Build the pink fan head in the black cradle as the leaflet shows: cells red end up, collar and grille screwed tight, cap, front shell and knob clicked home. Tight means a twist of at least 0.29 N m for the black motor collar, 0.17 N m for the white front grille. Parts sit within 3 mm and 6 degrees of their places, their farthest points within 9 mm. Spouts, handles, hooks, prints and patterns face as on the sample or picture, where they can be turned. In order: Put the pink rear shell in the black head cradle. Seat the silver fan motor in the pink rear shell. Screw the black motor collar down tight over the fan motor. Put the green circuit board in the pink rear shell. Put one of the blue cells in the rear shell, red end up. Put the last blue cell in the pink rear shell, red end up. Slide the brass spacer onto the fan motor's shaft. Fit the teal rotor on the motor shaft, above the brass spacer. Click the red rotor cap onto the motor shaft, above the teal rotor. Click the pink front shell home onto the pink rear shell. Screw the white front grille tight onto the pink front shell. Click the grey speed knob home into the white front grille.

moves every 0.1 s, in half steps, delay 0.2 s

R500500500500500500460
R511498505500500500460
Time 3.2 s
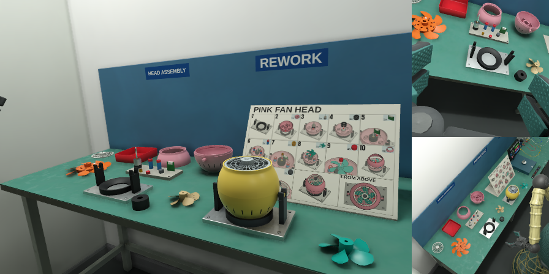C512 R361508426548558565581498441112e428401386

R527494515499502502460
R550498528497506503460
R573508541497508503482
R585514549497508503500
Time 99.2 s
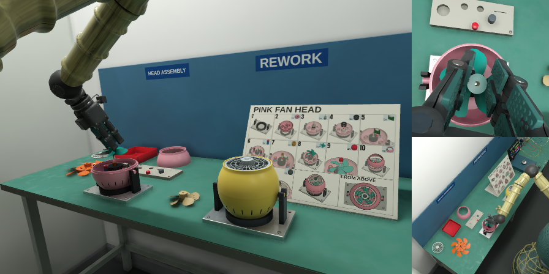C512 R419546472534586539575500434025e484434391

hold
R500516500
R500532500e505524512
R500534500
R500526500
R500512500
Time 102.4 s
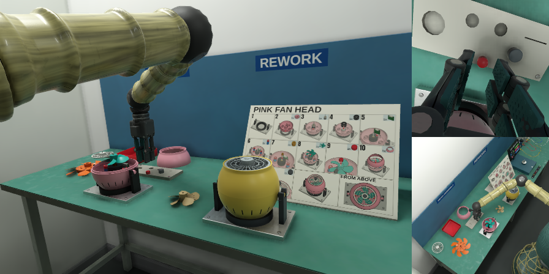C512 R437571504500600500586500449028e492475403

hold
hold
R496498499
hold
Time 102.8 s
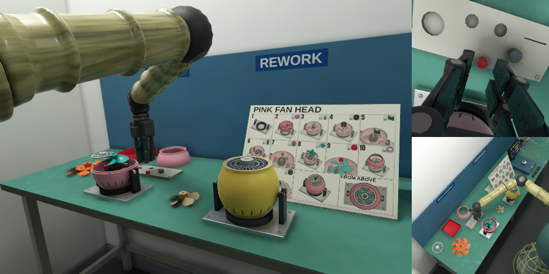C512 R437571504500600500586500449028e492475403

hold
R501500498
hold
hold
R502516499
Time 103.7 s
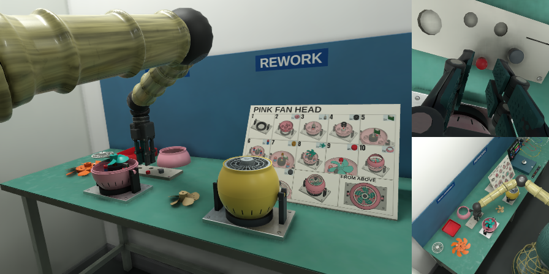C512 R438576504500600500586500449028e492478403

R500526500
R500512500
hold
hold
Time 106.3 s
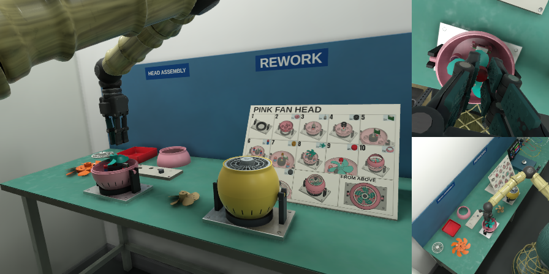C512 R420545474500600501586500449014e499451389

R492524491
hold
hold
hold
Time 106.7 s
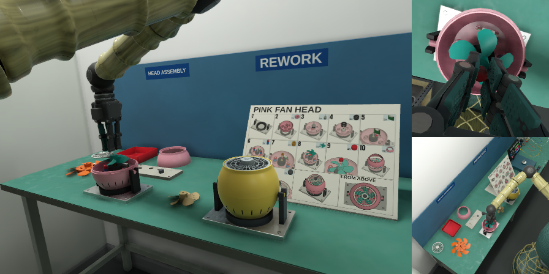C512 R418549471500600500586500449014e499452390

R500506500
R500512500
R498514499
R498512499
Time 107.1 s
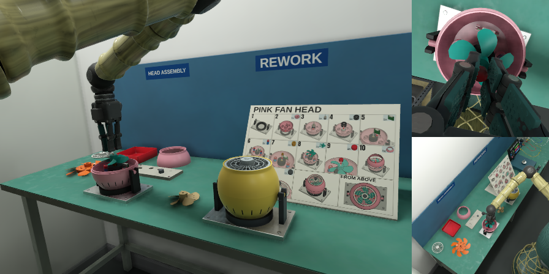C512 R418550471500600500586500449014e499453390

R500510500
R500512500
R500508500
hold
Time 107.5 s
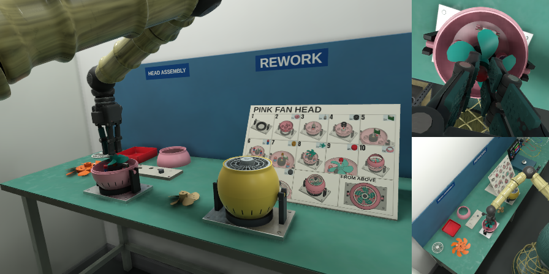C512 R418552471500600500586500449014e499454390

hold
R500512500
R500520500
R500528500
R500536500
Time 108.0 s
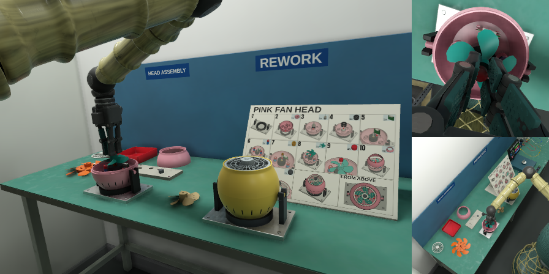C512 R418552471500600500586500449014e499454391

R500542500
R500548500
R500550500
R500548500
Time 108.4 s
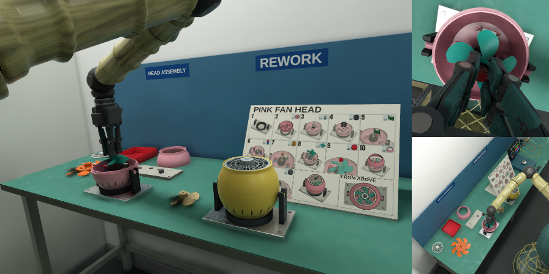C512 R418553471500600501586500449014e499454391

R500536500
R500522500e506516502
R500506500
R501494498
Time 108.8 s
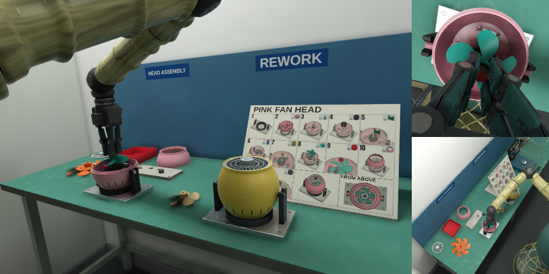C512 R418552471500600501586500449014e499455391

R499492498
R498492499
hold
hold
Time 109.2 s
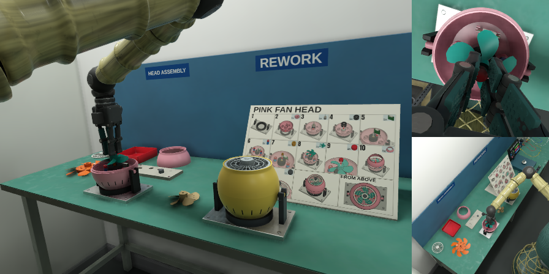C512 R418552471500600500586500449014e499454390

hold
R500502500
R500504500500500500512
hold
R498500499
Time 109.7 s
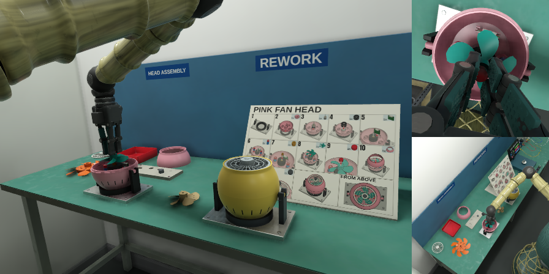C512 R418552471500600500586500449014e499455390

hold
R500502500
hold
hold
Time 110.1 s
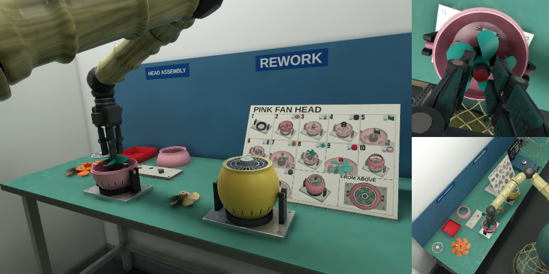C512 R418552471500600500586500449026e499455391

hold
R502480499
R510462495500496500524
R537456480500484500500
R567460464500474500500
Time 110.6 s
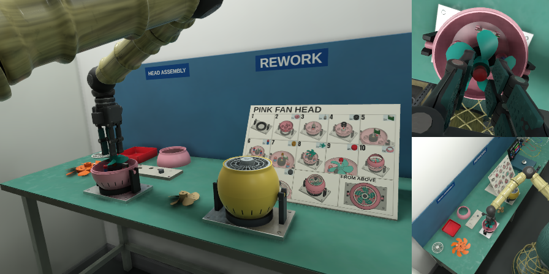C512 R419550471500600500586500449026e500453389

R586464457499468502500
R591466455499466502500
R591470457500466500500e561506423
R589472456499466498500e558508421
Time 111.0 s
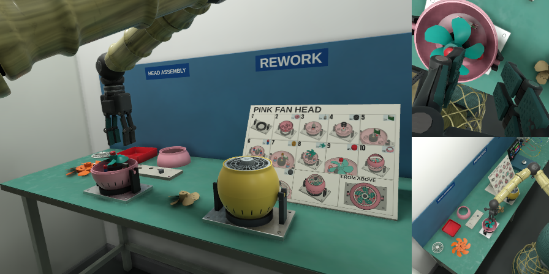C512 R434541463499600500595501468050e513451373

R591474455498466499500
R593474455498466499500
R591474455500466500500
R591474455500466500500
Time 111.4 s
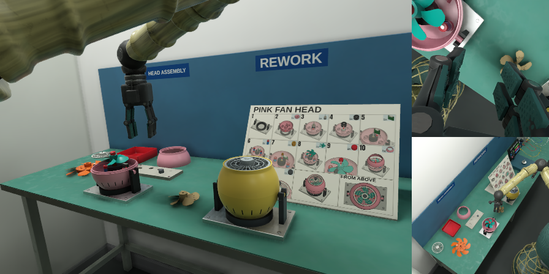C512 R454535454499600500600501493050e526452355

R591474455499466498500
R591474455499466498500e534516423
R591476457498466499500
R593478457498466499500
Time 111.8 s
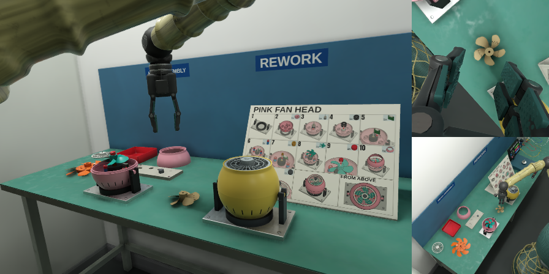C512 R475529443500600500598500520050e535455337

R593476455500466500500
R591476455501466498500
R591476455499466498500
R591476457498464499500e514522433
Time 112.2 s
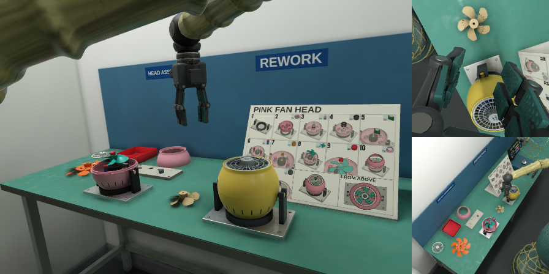C512 R496524434499600500590501544050e540459319

R591478457498464499500e514526435
R591480455501466498500
R591478457501466498500
R591478457498466499500
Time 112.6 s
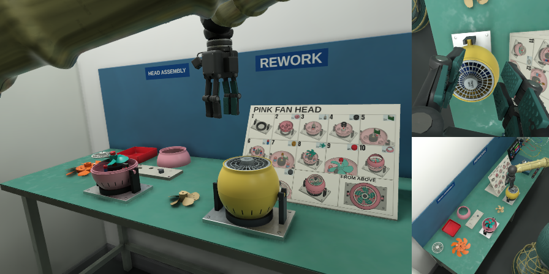C512 R516519424499600500575501567050e543463304

R591480457498464499500
R593480455501464498500
R593480455501466498500
R591480455499466498500
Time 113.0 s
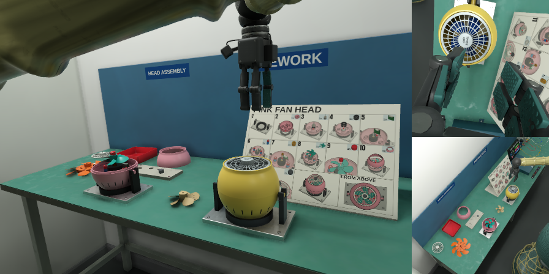C512 R537515414499600500554501584050e544466292

R591482457499466498500e501518469
R591484457501464498500
R591488457500464500500
R586488457498468499500
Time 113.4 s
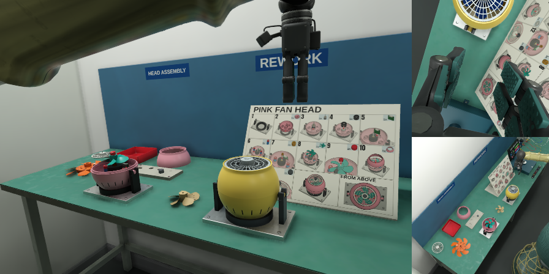C512 R558511404499600500531500595050e544470284

R566496470499476498500
R543502482501482498500
R519504491
R505500497499498498500
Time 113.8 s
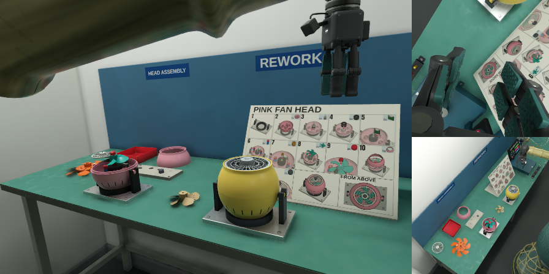C512 R575509396499600500509500600050e544471281

hold
hold
hold
hold
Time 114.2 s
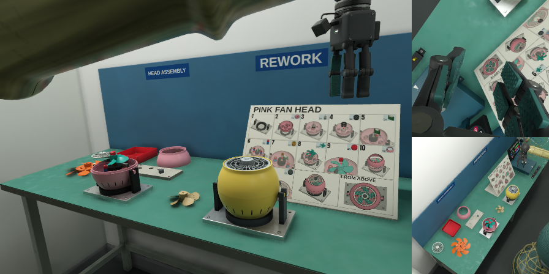C512 R577510395500600499507501600050e544471280

B501500503
B502500511
B504500522
R496500505 B507500534
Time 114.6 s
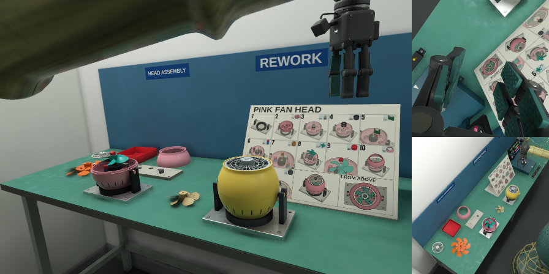C512 R576510396500600500506500600050e544471283

R496500507 B509500544
B510501554
R494498505 B512501562
B514501568
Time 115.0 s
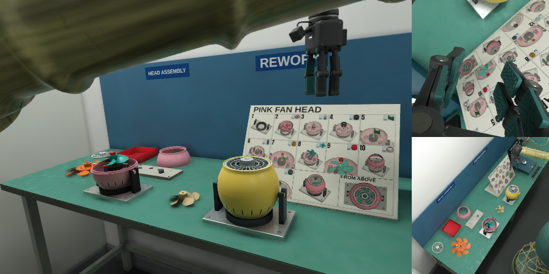C512 R567510423500600500495500600050e548471311

B515501572
R493498504 B515501576
B515501577
B515501576
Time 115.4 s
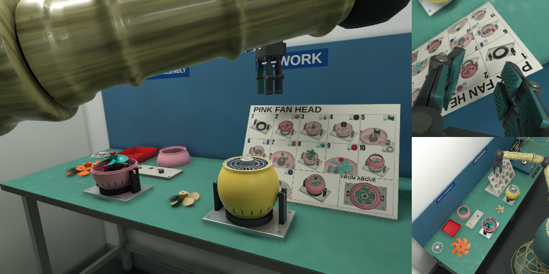C512 R542510470500600499474501596050e547471358

B515501573
B514501569
B513501563
R501498496 B511501555
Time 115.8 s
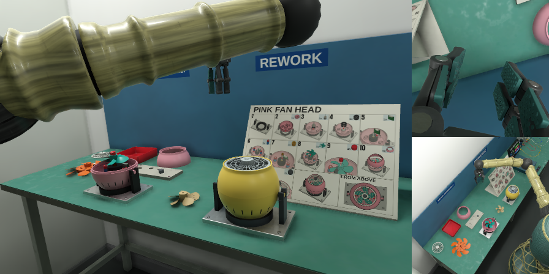C512 R504510513500600499452501588050e535470405

B509501545
R509502497 B507501535
R511504497 B505500524
R505500497 B503500512
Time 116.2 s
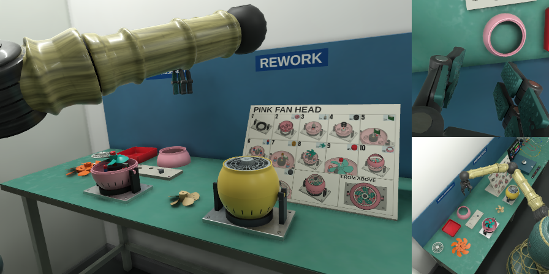C512 R472509537501600499439501579050e522471432

R500496494
hold
hold
R499500502
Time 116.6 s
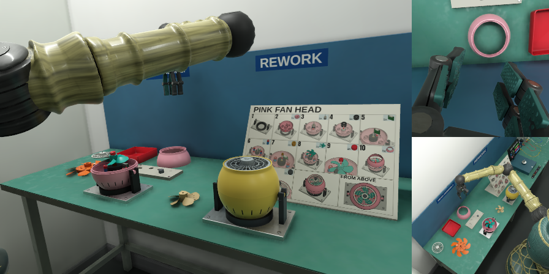C512 R466510541500600499437501577050e521471435

hold
hold
R496500499
R494516500500498500500
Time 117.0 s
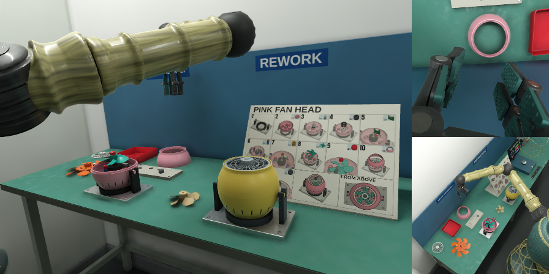C512 R467510541500600499437501577050e521471435

R489538503500494500500
R484564505500492500500
R481584509500490500500
R479598508500488500500
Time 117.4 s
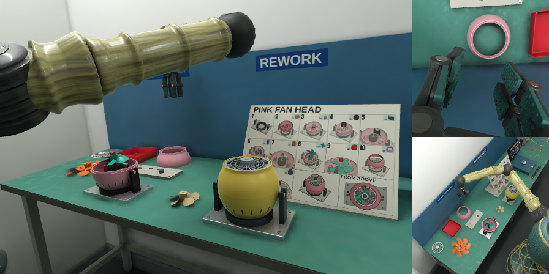C512 R465516542500600499435500576050e520473436

R479600508502488501500
R479600508502488501500
R477598508500488500500
R479596508500490500500e490530520
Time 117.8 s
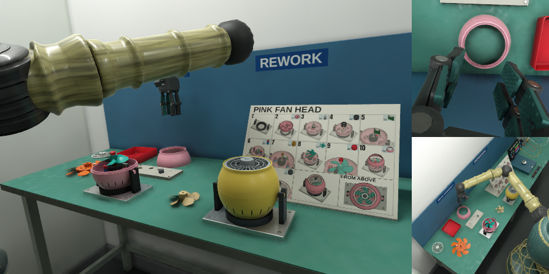C512 R461537543500600499428501570050e519478439

R481592507502490501500
R486572504502492501500
R491548501
R494522500
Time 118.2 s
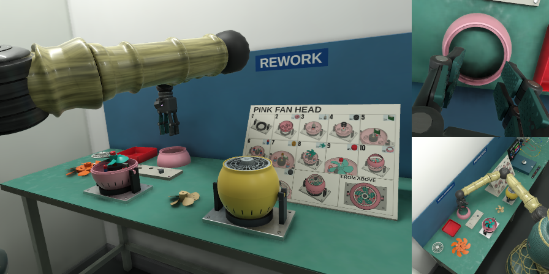C512 R457559545500600499423501564050e517484443

R496506499
hold
hold
R498498499500498500500
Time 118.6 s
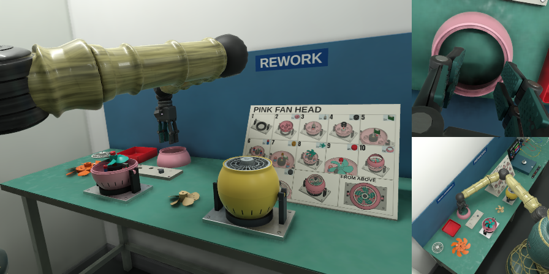C512 R456563545500600500422500563050e517484443

R501498498
R511504497500502500500
R521512494
R517530493
R507546496
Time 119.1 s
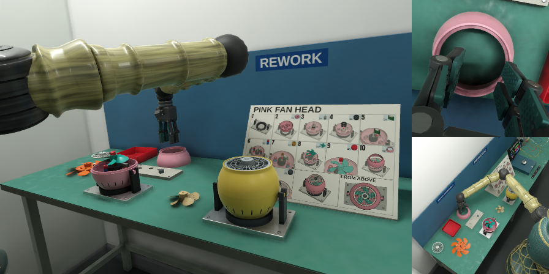C512 R458564545500600500422501563050e518485442

R501548498
R498536499
R501526498
R500520500502502501530
